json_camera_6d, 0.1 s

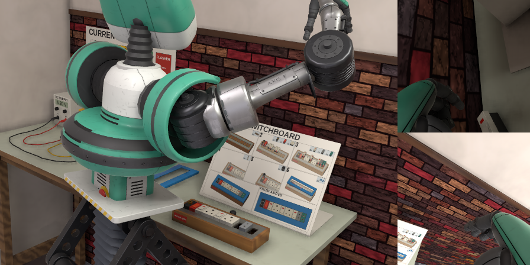R 322 -255 1297, -6 95 31, 80 -14 59, 96, tips 15 -12 123, 21 106 124, 4 106 125, -13 107 122, -28 104 102. L 85 92 1938, -2 65 76, -100 -8 4, 44, tips 15 -6 124, 15 -87 125, 6 -43 74, -10 -40 66, -21 -39 60. Base. Camera 744, 6 -95 -31
{"right": {"position": [0.322, -0.255, 1.297], "rotation": [-0.600, -0.283, 0.748, 0.798, -0.139, 0.587], "gripper": 0.096, "thumb": [0.015, -0.012, 0.123], "index": [0.021, 0.106, 0.124], "middle": [0.004, 0.106, 0.125], "ring": [-0.013, 0.107, 0.122], "little": [-0.028, 0.104, 0.102]}, "left": {"position": [0.085, 0.092, 1.938], "rotation": [-0.084, 0.758, -0.647, -0.996, -0.077, 0.039], "gripper": 0.044, "thumb": [0.015, -0.006, 0.124], "index": [0.015, -0.087, 0.125], "middle": [0.006, -0.043, 0.074], "ring": [-0.010, -0.040, 0.066], "little": [-0.021, -0.039, 0.060]}, "base": [0.000, 0.000, 0.000]}

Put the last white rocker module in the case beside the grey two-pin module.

{"right": {"position": [0.322, -0.255, 1.297], "rotation": [-0.600, -0.283, 0.748, 0.798, -0.139, 0.587], "gripper": 0.096, "thumb": [0.015, -0.012, 0.123], "index": [0.021, 0.106, 0.124], "middle": [0.004, 0.106, 0.125], "ring": [-0.013, 0.107, 0.122], "little": [-0.028, 0.104, 0.102]}, "left": {"position": [0.085, 0.108, 1.941], "rotation": [-0.091, 0.757, -0.647, -0.996, -0.080, 0.047], "gripper": 0.038, "thumb": [0.015, -0.011, 0.124], "index": [0.015, -0.082, 0.125], "middle": [0.006, -0.043, 0.074], "ring": [-0.010, -0.040, 0.065], "little": [-0.021, -0.039, 0.060]}, "base": [0.000, 0.000, 0.000]}
